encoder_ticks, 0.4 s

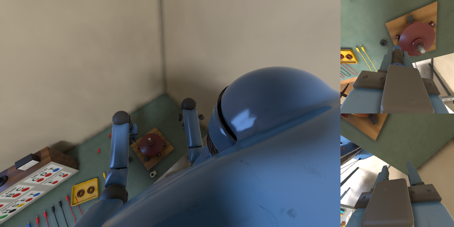R joints 31 -4 117 0 -112 -80, 351 -379 200, 0 0 -100, 75 -66 0, 52. L joints -35 23 85 0 -107 6, 479 -64 217, 0 0 -100, -48 -88 0, 30. Torso joints 817. Base. Camera 86 -45 951, 44 -35 -83, -62 -78 0
2403,1997,3378,2049,770,1136,52,1649,2305,3014,2047,826,2119,30,817,0,0,2048

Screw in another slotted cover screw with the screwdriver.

2403,1997,3378,2049,770,1136,52,1649,2305,3016,2047,823,2751,20,817,0,0,2048
